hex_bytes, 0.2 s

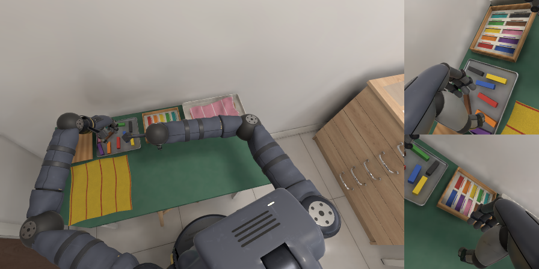R -149 800 393, 1 99 -14, -13 14 98, 43, tips 15 18 124, 21 76 126, 4 76 126, -13 76 122, -28 78 109. L -363 802 418, -5 99 -13, -35 -14 -93, 43, tips 15 -18 125, 21 -76 126, 4 -76 126, -13 -77 122, -28 -79 110. Base. Camera 924, 3 88 47, 100 -3 0

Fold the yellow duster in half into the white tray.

80D7F87FE8008008008C88008008008008008008008008008008008008008008007FA80A8028008008008C3800800800800800800800800800800800800800800800801800942
